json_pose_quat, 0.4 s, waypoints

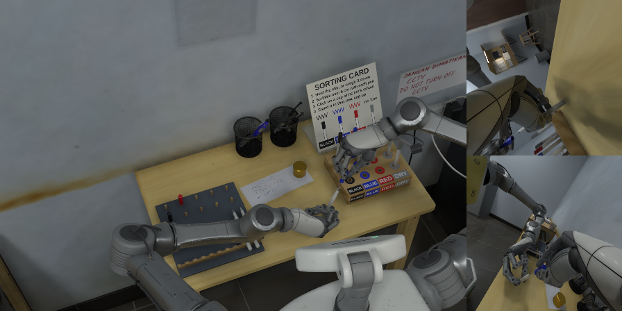R 489 -230 176, -4 34 -94, 18 93 33, 1, tips 17 41 134, 26 58 135, 6 58 135, -11 46 60. L 477 -175 50, 57 -77 -31, 82 54 17, 4, tips 17 -42 133, 26 -62 135, 7 -62 135, -11 -39 65. Base. Camera -451 394 1602, 60 -20 -77, -35 -94 -3
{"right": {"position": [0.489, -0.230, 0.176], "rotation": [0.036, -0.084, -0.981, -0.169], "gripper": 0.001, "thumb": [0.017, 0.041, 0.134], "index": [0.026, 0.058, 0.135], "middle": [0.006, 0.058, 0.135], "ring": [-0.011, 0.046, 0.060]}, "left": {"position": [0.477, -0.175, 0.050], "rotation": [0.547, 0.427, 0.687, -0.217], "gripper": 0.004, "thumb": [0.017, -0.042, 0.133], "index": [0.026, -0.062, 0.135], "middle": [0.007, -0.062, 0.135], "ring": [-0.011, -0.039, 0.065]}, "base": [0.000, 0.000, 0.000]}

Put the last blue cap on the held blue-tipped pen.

{"right": {"position": [0.490, -0.228, 0.176], "rotation": [0.037, -0.084, -0.981, -0.169], "gripper": 0.000, "thumb": [0.015, 0.055, 0.129], "index": [0.023, 0.049, 0.132], "middle": [0.006, 0.052, 0.132]}, "left": {"position": [0.476, -0.175, 0.050], "rotation": [0.547, 0.426, 0.687, -0.218], "gripper": 0.000, "thumb": [0.019, -0.068, 0.121], "index": [0.023, -0.047, 0.129], "middle": [0.006, -0.049, 0.129]}}
